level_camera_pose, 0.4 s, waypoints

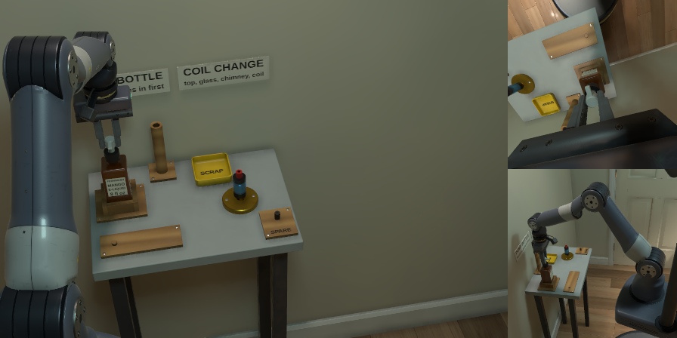R -319 1062 1277, 0 100 1, -99 0 -17, 21. Base. Camera 1245, -1 67 74, 100 2 0
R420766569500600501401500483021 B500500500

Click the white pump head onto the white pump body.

R420764569500600500402500482001
